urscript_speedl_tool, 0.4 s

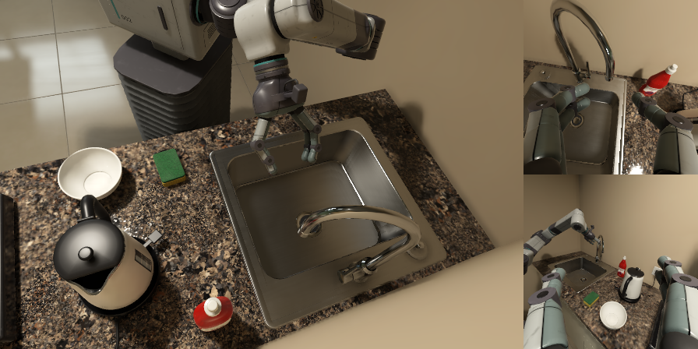R -480 352 561, 84 7 -54, -52 -18 -83, 126, tips 0 -75 146, 12 74 147, -12 74 147. L 111 495 310, 30 65 -70, -90 -5 -43, 60, tips 0 39 146, 12 -38 146, -12 -38 146. Camera 815, 10 87 49, 99 -11 0

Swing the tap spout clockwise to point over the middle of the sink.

speedl(in_tool([0.000, 0.000, 0.001, 0.00, 0.00, 0.00]), a=5) # right
rq_move(0) # right
set_thumb([0.000, 0.000, 0.000]) # right
set_index([0.000, 0.000, 0.000]) # right
set_middle([0.000, 0.000, 0.000]) # right
speedl(in_tool([0.024, 0.025, 0.103, 0.45, -0.17, -0.33]), a=5) # left
rq_move(134) # left
set_thumb([0.000, 0.000, 0.000]) # left
set_index([0.000, 0.000, 0.000]) # left
set_middle([0.000, 0.000, 0.000]) # left
